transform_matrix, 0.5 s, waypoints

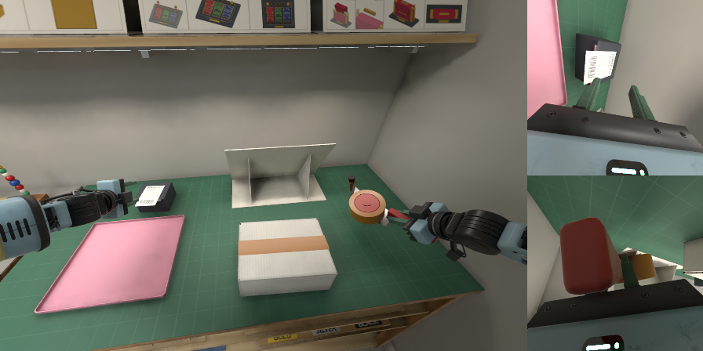R 506 -445 145, 74 16 -65, -49 80 -36, 22. L 651 421 163, 85 1 -53, 53 2 85, 52. Base. Camera 133 -5 628, 78 -4 -62, -6 -100 0
right matrix: -0.462 -0.489 0.740 0.506 -0.585 0.795 0.161 -0.445 -0.667 -0.358 -0.653 0.145; gripper: 0.022
left matrix: -0.016 0.527 0.850 0.651 1.000 0.019 0.007 0.421 -0.013 0.850 -0.527 0.163; gripper: 0.052
base: 0.000 0.000 0.000

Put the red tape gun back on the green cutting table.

right matrix: -0.587 -0.278 0.760 0.513 -0.241 0.957 0.163 -0.460 -0.773 -0.087 -0.629 0.090; gripper: 0.000
